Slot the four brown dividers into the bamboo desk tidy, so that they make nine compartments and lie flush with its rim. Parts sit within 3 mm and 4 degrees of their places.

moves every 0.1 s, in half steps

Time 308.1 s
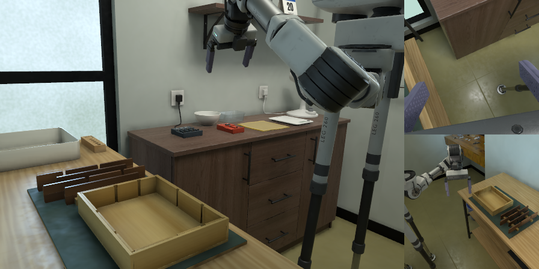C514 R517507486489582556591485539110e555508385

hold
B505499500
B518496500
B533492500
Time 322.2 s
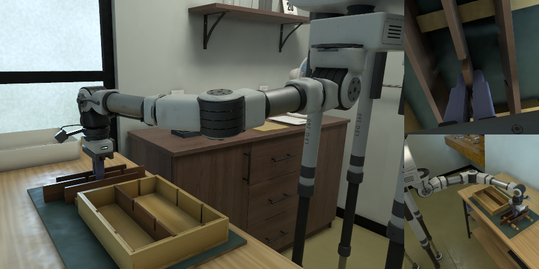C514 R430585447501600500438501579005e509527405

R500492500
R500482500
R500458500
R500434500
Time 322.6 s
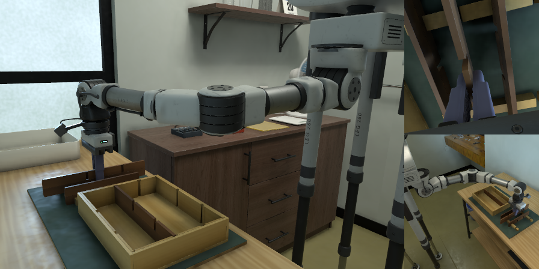C514 R430579447500600499438501579005e509525405

R502416498500502500500
R507414495498506500500
R523432482500522500500
R542454467500538500500
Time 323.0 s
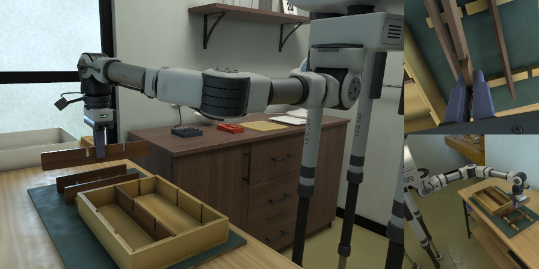C514 R434564445500600499447501585005e510516403

R564476448500556498500
R578490439500570498500
R585498434500576498500e575512422
R587500432500578498500e580514427
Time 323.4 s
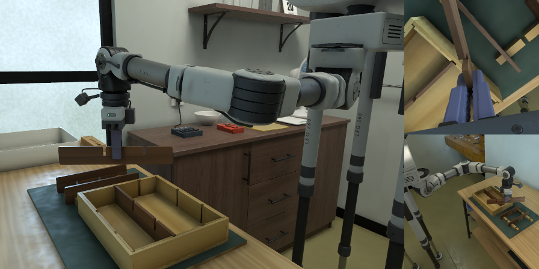C514 R448561434500600499488501599005e523516388

R589502432500578498500
R589502432500578498500
R587504432500578498500
R585508434500578498500
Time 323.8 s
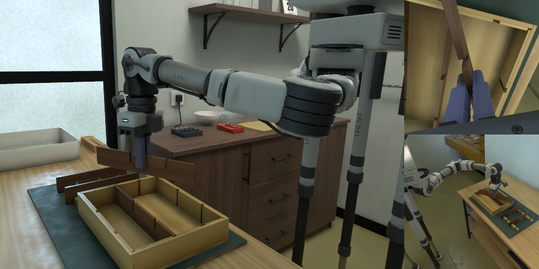C514 R469562418500600499550501587005e542518375

R577512440500570498500e593484457
R566514449500558498500
R545510465500538500500
R522508481500522500500
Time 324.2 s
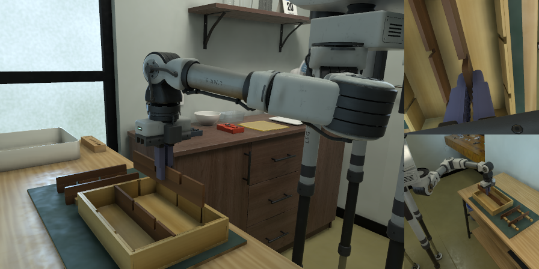C514 R481564409500600500577500563005e559517368

R507502493
hold
hold
hold
R500510500
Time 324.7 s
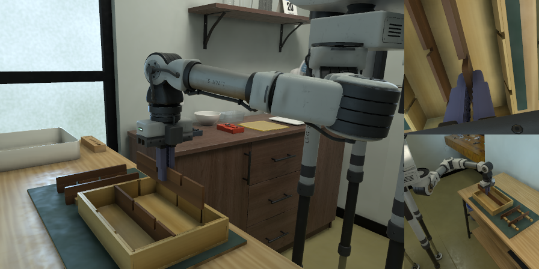C514 R481565409500600499579500562005e560517368

R502522500
R502528500
R502528500
R500522500
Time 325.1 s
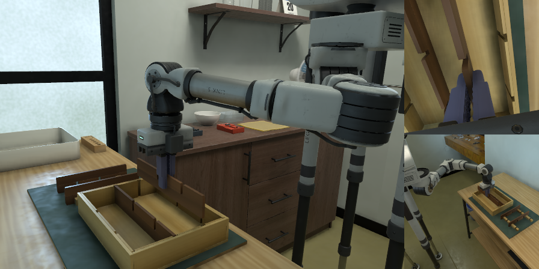C514 R482570409500600499579500562005e560519368

R500518500
R500518500
R500522500
R500526500
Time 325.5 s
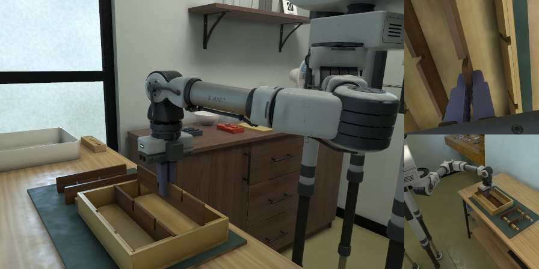C514 R482574409500600499579500562005e561521368

R500530500
R500534500
R500536500
R500530500
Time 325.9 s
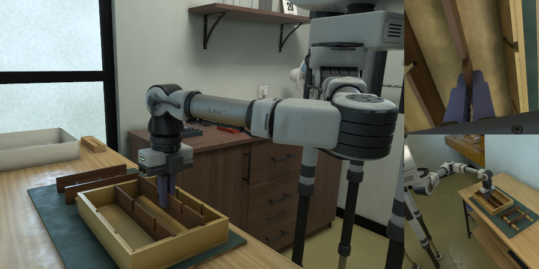C514 R482581409501600499579500562005e561525368

R500522500
R500512500
hold
hold
R500502500500500500521
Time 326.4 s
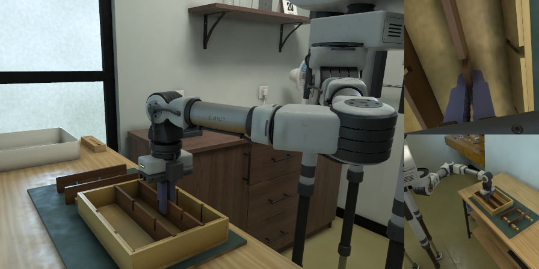C514 R482584409500600499579500562005e561526368

hold
hold
hold
hold
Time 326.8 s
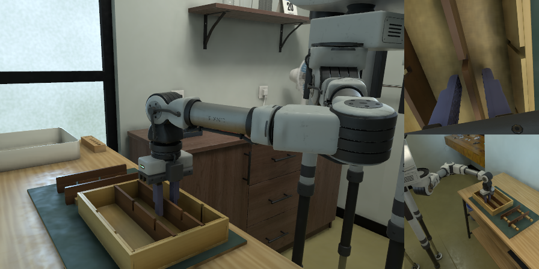C514 R482584409501600499579500562026e561526368

hold
R500494500
R500488500
R500470500
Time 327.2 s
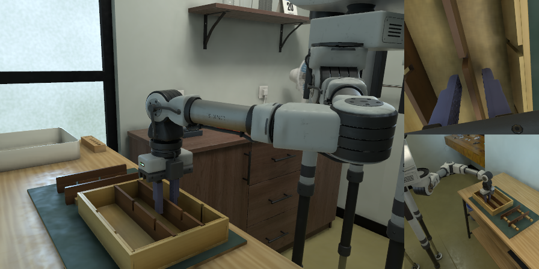C514 R482582409500600499579500562026e561526368

R500446500e496482499
R498428502500502500500
R493422505500508500500
R481434515500520500500
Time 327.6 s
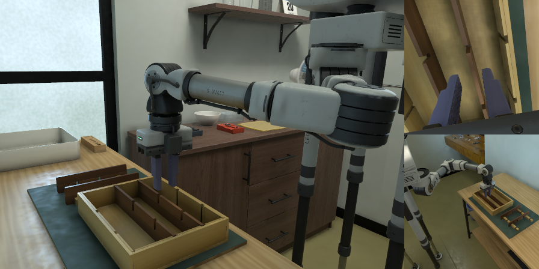C514 R481568409500600499581500558026e560520368

R465458528500538498500
R446480539500556498500
R435494545500568500500
R430498551500572500500
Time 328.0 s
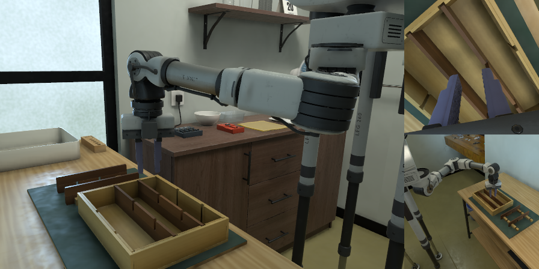C514 R469564418501600500598499520026e547516372

R430500553500574500500
R430502553500574500500
R430502553500574500500
R430502553500574502500e430506551
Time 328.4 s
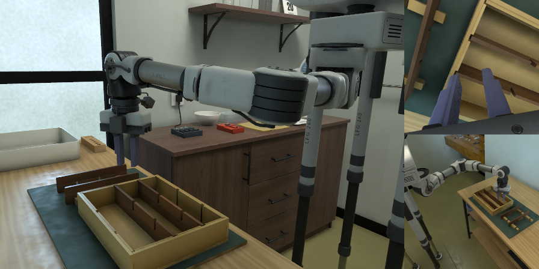C514 R454564429501600499594499467026e531515381

R430502553500574502500
R436506550500570500500
R441508545500562500500
R456506533500546502500
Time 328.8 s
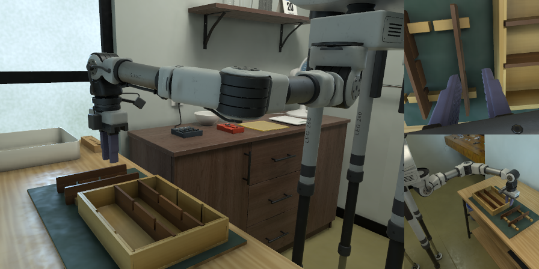C514 R441565439501600499569499427026e518515393

R474504520500528502500
R488502508502514500500
hold
R500500500500500500500
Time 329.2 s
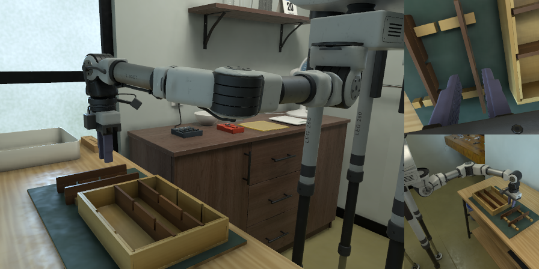C514 R438565440501600500561499421026e515515396

hold
hold
hold
R498512500
R498524500
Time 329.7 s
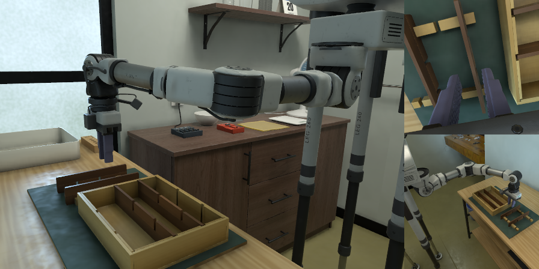C514 R438566440501600500562499421026e515515396

R500540498
R500552498
R500558500
R500556500
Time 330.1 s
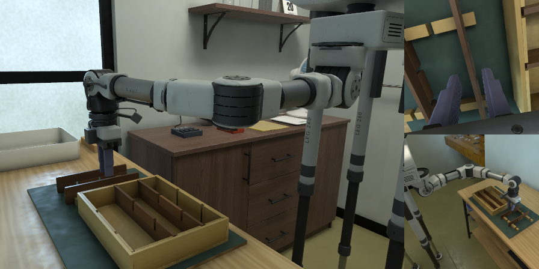C514 R438576440501600500562499421026e516520396

R500548500
R500538500500500502474
R500526500
R500516500500500500500
